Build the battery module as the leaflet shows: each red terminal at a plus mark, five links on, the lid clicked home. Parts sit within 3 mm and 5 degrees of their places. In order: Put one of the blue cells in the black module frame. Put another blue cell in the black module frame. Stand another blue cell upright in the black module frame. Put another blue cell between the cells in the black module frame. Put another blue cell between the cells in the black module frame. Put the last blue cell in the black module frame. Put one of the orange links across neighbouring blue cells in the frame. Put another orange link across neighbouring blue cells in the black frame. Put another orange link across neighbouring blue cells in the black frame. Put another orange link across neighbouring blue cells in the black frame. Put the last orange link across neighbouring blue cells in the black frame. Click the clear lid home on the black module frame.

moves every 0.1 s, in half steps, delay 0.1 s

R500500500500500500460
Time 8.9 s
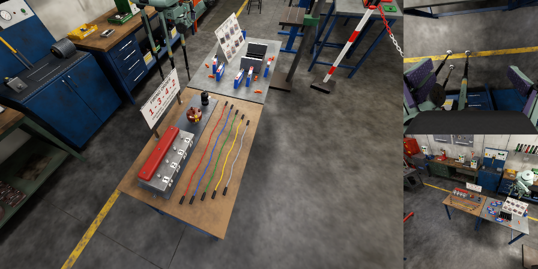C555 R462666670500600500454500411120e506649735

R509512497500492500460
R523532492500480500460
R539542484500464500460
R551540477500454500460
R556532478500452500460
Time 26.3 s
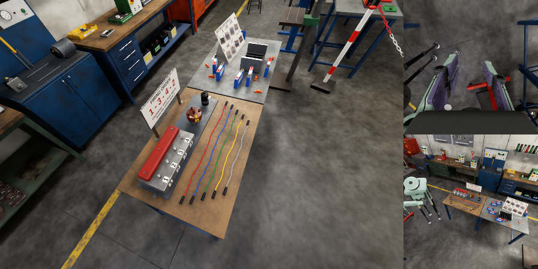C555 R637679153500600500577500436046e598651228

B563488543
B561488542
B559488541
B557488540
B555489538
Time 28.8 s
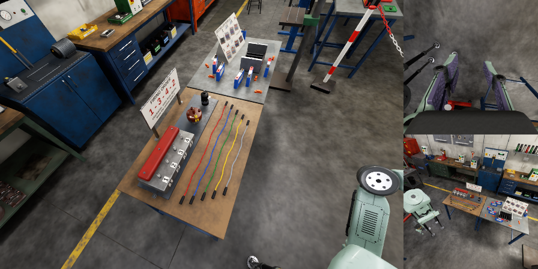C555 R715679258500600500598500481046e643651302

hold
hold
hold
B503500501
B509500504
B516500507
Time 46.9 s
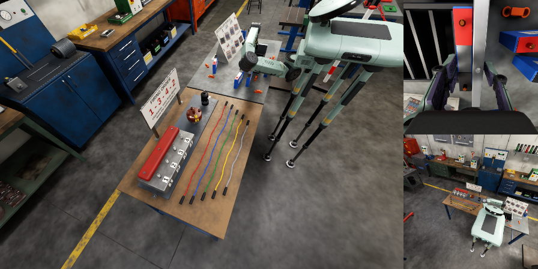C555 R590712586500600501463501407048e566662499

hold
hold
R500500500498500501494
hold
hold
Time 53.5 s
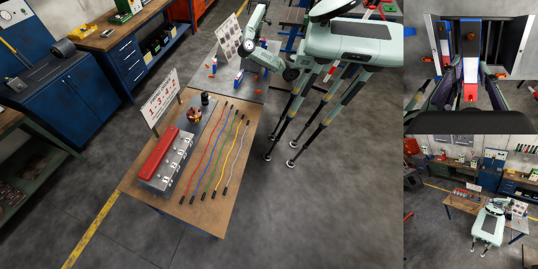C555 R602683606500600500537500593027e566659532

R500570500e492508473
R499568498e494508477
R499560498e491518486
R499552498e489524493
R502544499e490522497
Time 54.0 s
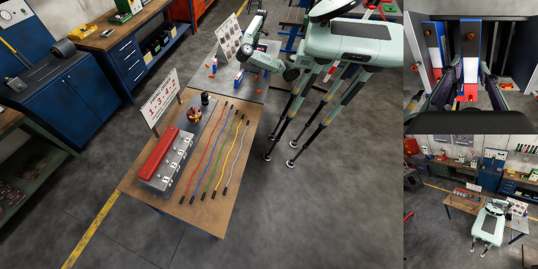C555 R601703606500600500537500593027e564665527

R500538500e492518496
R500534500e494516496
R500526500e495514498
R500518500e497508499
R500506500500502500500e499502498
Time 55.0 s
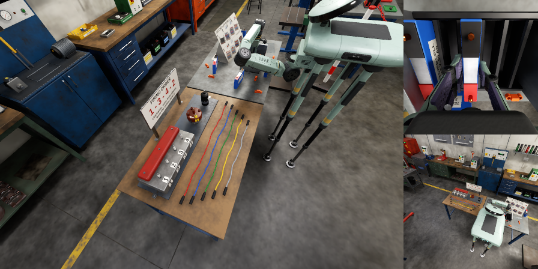C555 R601716606500600500538500593027e562671527

R500496500
hold
hold
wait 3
R500472500
R496442499500496500500
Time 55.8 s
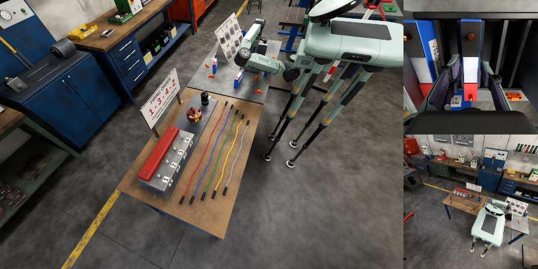C555 R601715606500600500538500593036e562670527

R470434498500484500500
R439444494500470500510
R406454493500450500500
R387464492500436500500
R382474491500428500500
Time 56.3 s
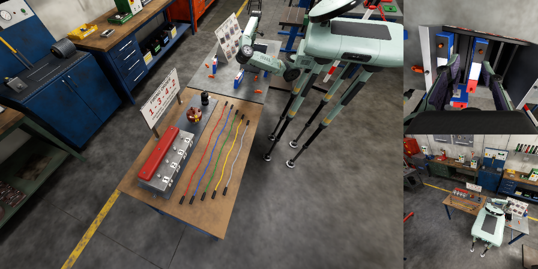C555 R592701606500600500522500598038e564663522

R378484492501420502500
R380490492501418502500
R382496491499416503500
R385500492499418503500
R380504492501418502500
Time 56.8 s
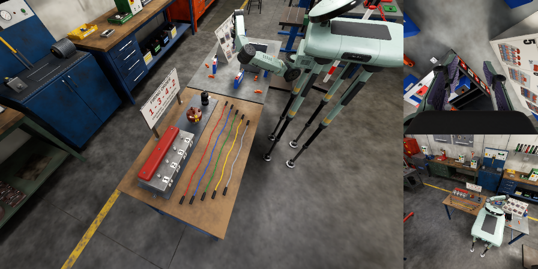C555 R557696603501600500446501584046e565659516

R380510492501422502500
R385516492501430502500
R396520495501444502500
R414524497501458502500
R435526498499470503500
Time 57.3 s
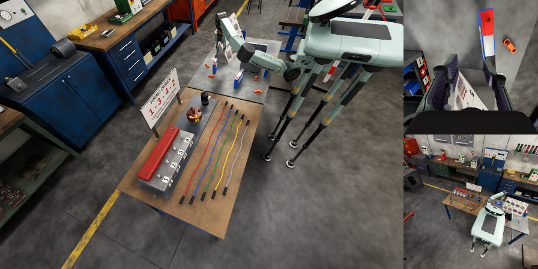C555 R529698600501600500406501535046e565660522

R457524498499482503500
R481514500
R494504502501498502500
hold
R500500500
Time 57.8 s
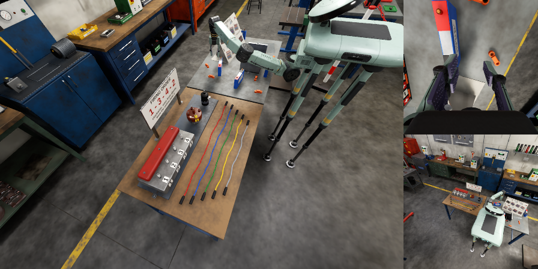C555 R516703599501600500401501516046e564663526

hold
R503500497
R520500484
R536500470500498500500
R542500462500496500500
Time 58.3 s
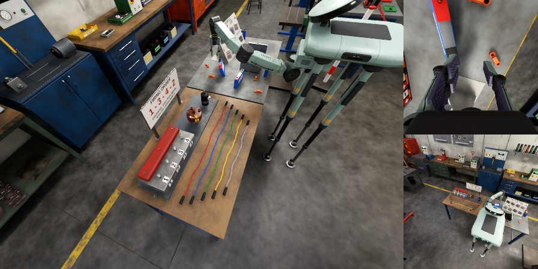C555 R518703598500600500401500516046e564663523

R542500462500496500500
R535500468500496500500
R528500477
R515500488
R505500496
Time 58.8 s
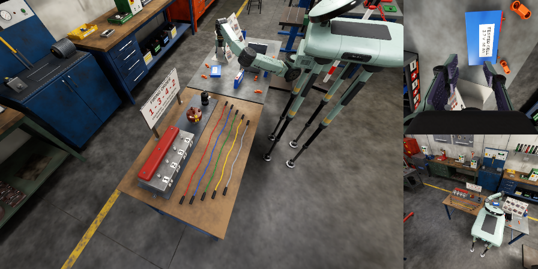C555 R527703589499600500401499513046e565660508

hold
hold
R491500499499480498540
R482502496499456498540
R479504495500440500540
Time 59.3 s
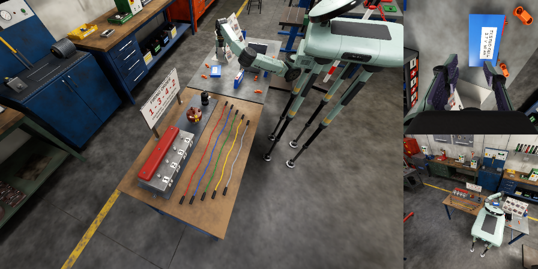C555 R527703588500600500400500502047e566660508

R480506497500428500540
R483508495500424500540
R483510495500420500540e498506501
R486512497500420500535e496510499
R487514498500422500500e498504501
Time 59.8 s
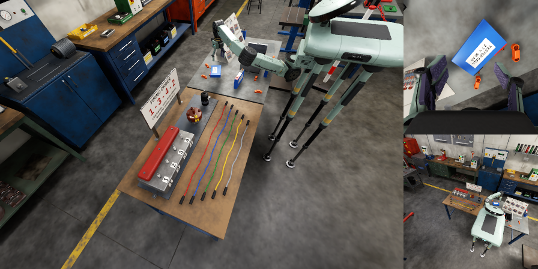C555 R522705587501600500422500437088e566659509

R489512498501422502500
R490512497500420500500
R492514496500420500500e494512500
R493516498500420500500e493516498
R493516498500420500500e497506499
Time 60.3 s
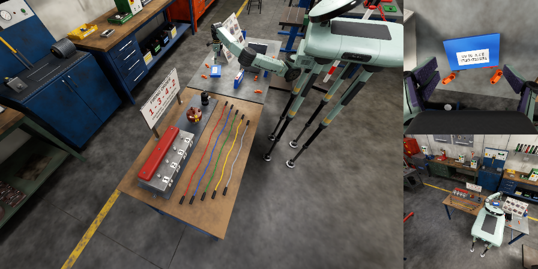C555 R519709586500600500486500401110e565660509

R493514498500420500500e503494501
R496516499500422500500e497508499
R496518499500420500500e492518496
R496518499500418500500
R495518498500418500500
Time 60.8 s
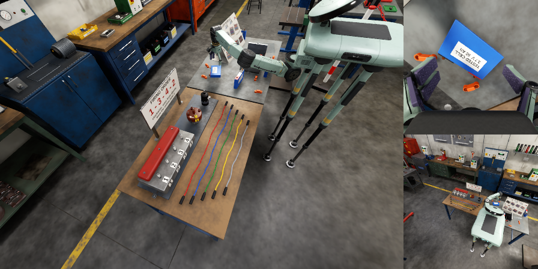C555 R518713586500600500559500419110e564662509

R497518499500424500500
R497520499500428500500e495516498
R498518501500436500500e492524496
R497518499500446500500
R497514499500458500500
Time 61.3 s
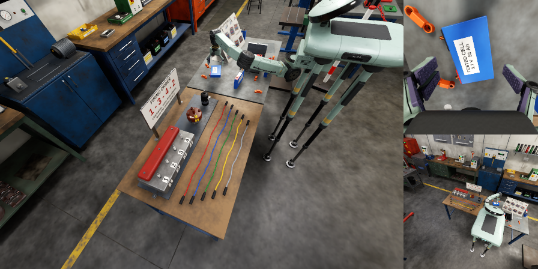C555 R517719586500600500596500474110e564665508

R500512500500472500500
R500506500500486500500
R500502500
hold
R500500500500500500500
R500504500
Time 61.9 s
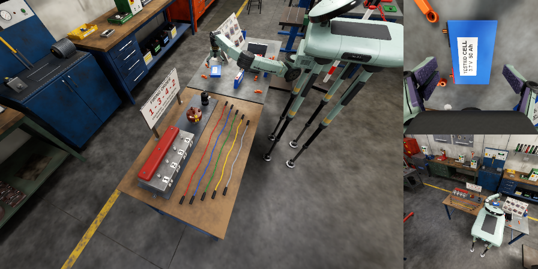C555 R517721585500600500600500492110e564665508

R502518499
R506532500
R504540501
R502540499
R499540498
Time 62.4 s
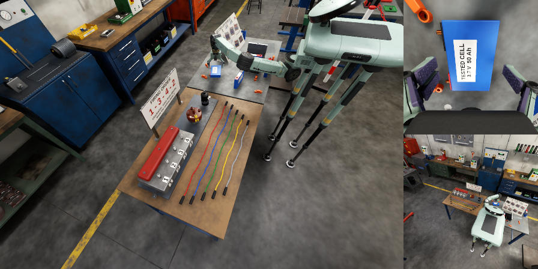C555 R518726586500600500600500492110e563667507

R500536500
R500530500
R500522500
R500510500
hold
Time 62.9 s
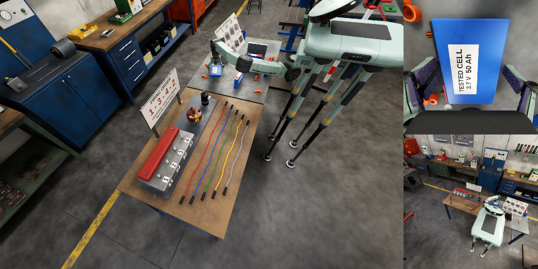C555 R518736585500600500600500492110e562671507

hold
R500498500500500500470
hold
R500500500
hold
hold
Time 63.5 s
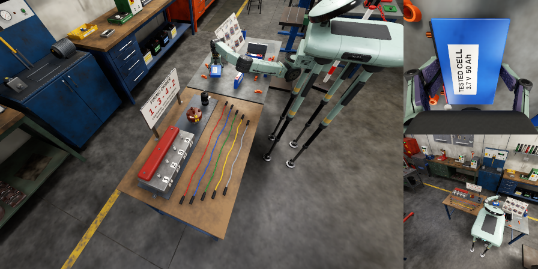C555 R518736585500600500600500492094e562671507

hold
hold
hold
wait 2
R500474500500506500500
R500450500500516500500
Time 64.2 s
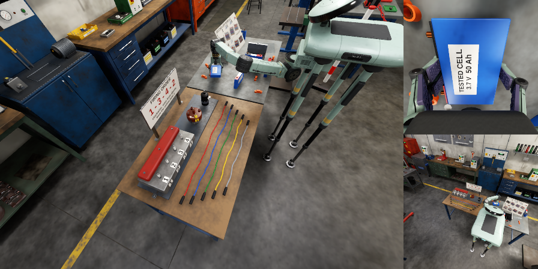C555 R518736585500600500600500492091e562671507

R500444500500540500500
R500452500500566500500
R498464501500578500500
R500470500500580500500
R500474500503582501500
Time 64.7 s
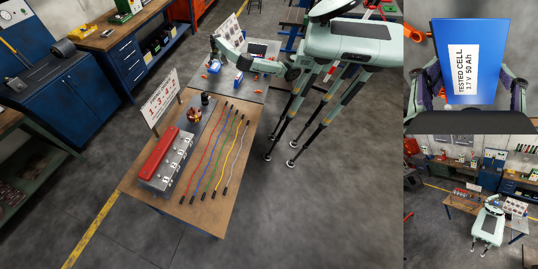C555 R517725585500600500586499449091e563668507

R499476498501580502500
R499476498500580500500
R500476500500582500500
R500478500500582500500
R500478500500580500500
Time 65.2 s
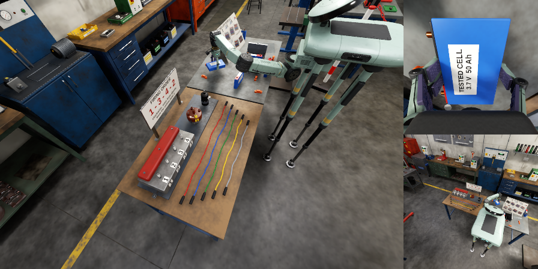C555 R517720585500600500524500403091e562669507

R498478501501582502500
R499478498501580502500
R499478498500582500500
R499478498500580500500
R500480500500580500500
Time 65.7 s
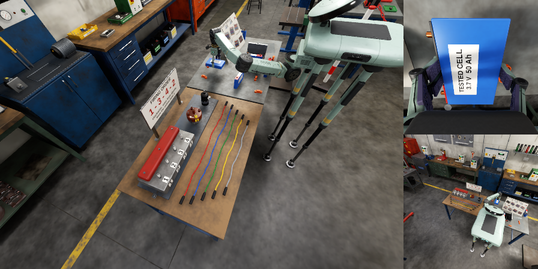C555 R517715585500600500449500414091e562670508

R498478501500580500500
R497478499500580500500
R497478497501582502500
R497476497501582502500
R497476497500582500500
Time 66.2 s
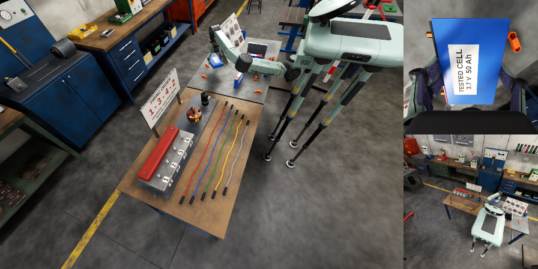C555 R516711585500600500404500474091e562671509

R495476498500578500500
R495476498500574500500
R494476496500566500500
R492478496501556502500
R490484497501544502500
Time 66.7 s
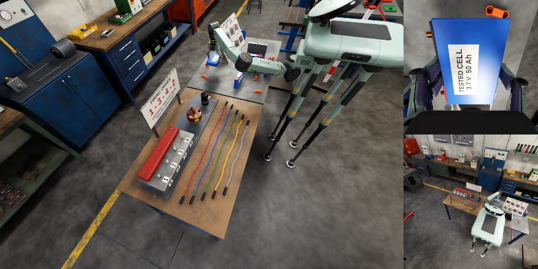C555 R514706584501600500410501544091e561670511

R492488496500530500500
R497492497498516501500
hold
R499494498500500500500
hold
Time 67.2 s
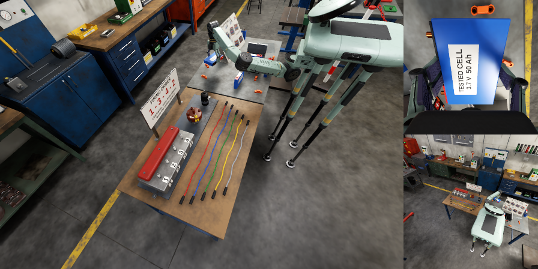C555 R513705583500600500424500565091e562670512

hold
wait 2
R502492499
R504492499
hold
hold
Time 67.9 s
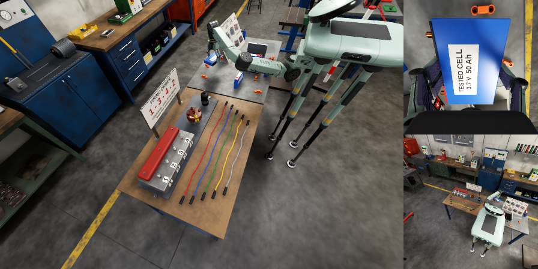C555 R513704583500600500424500565091e562670512

hold
B498500501
B493498503
B485494505
B477491508
B470489511
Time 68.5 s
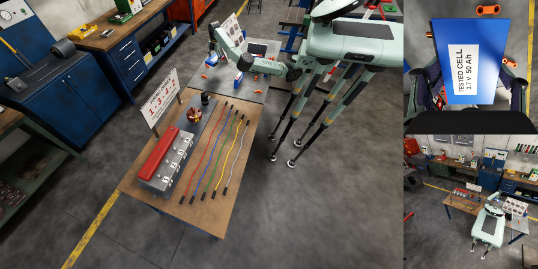C555 R516705581501600500423500564091e565670510

B463486514
B457483517
B452481519
B446479521
B442477522
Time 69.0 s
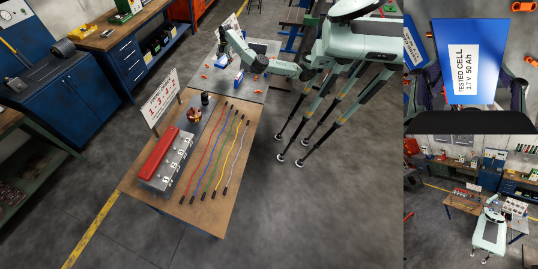C555 R533704571500600500420500560091e586670502

B439476523
B437475524
B434474526
B435474525
B437475524
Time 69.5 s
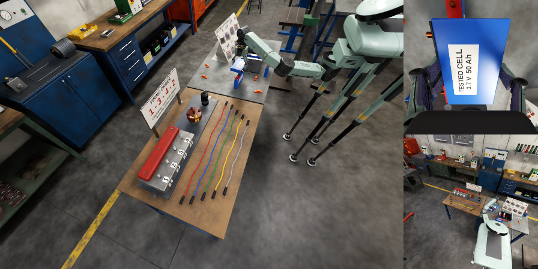C555 R567704554500600500414500552091e623670492

B437475525
B439476524
B442477522
B445478521
B450481519
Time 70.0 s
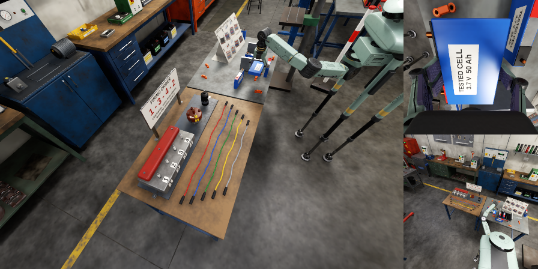C555 R598704542500600500410500544091e660670485

B456483517
B462485515
B467487513
B475491510
B482494507
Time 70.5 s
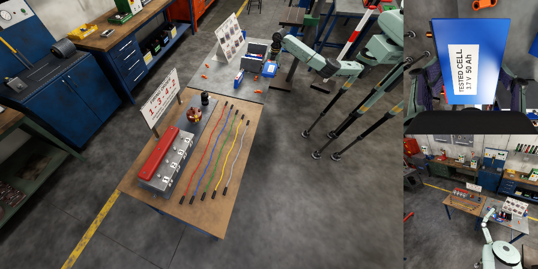C555 R618704536500600500408500539091e686670483

B490497503
hold
hold
hold
hold
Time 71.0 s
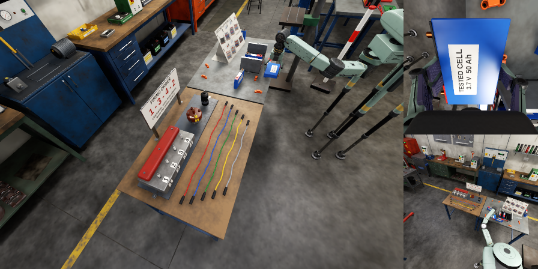C555 R622704534500600500407500538091e692670482

hold
R496522495
R493552492
R493568492
R497564499
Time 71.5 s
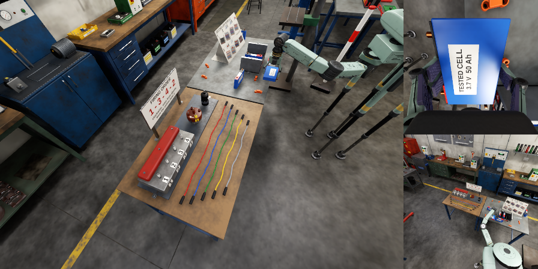C555 R621713533500600500407500538091e691673480

R499554498
R501538497
R502516499
hold
hold
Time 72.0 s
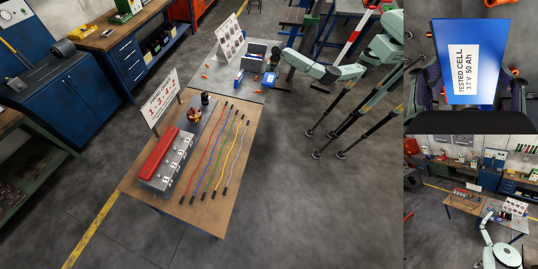C555 R621725533500600500407500537091e691680478

hold
hold
hold
R500494500
R498494501
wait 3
R502516499
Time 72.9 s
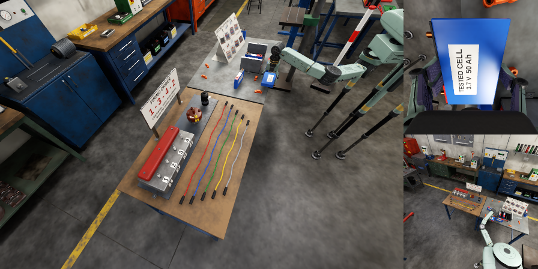C555 R621724533500600500407500538091e691680478

R502540499
R502542499
R502528499
R500514500
R500510500
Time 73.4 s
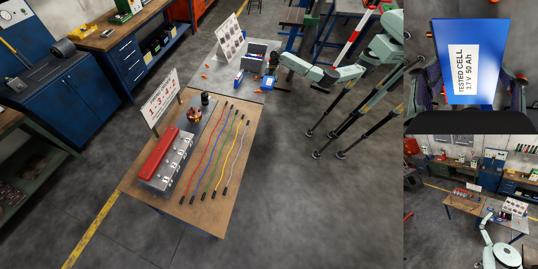C555 R621733533500600500407500538091e691684476

R500506500
R502504499
hold
hold
R500504500500500500515
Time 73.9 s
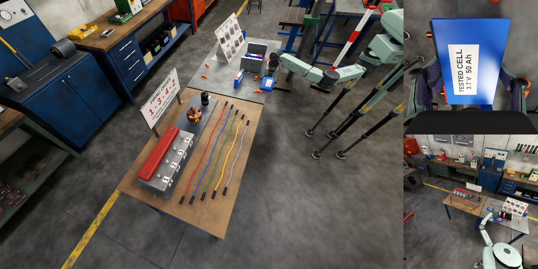C555 R621736533500600500407500538091e691686476

R500500500
hold
hold
hold
hold
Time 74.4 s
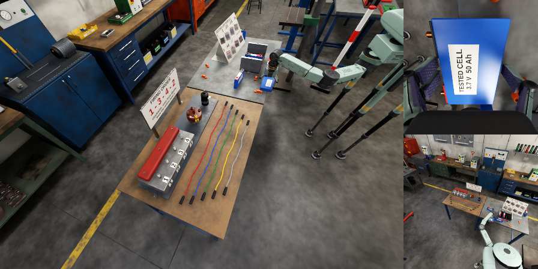C555 R621736533500600500407500538106e691686476

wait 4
R500502500
hold
hold
hold
R500480500
R502460499501500502460
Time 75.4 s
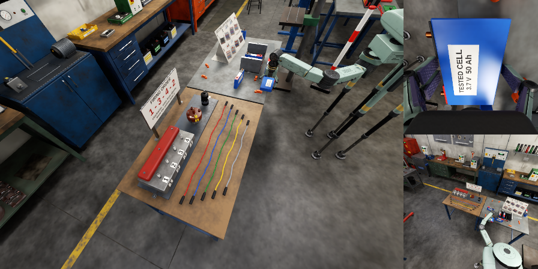C555 R621736533500600500407500537106e691686476

R506448498501500504460
R511452494503500508460
R524462489507500519460
R539472484513500529460
R544482480517500536462
